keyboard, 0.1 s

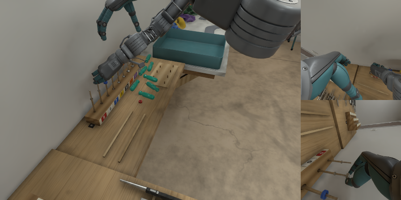R -225 492 704, -72 64 26, -35 -1 -94, 7, tips 16 29 125, 16 59 126, 6 44 69, -10 41 61. L -93 246 621, 0 100 0, 92 0 39, 96, tips 15 12 123, 21 -106 124, 4 -106 125, -13 -107 122. Base. Camera 667, 0 65 76, 100 0 0

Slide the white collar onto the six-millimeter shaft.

R> f2 x7
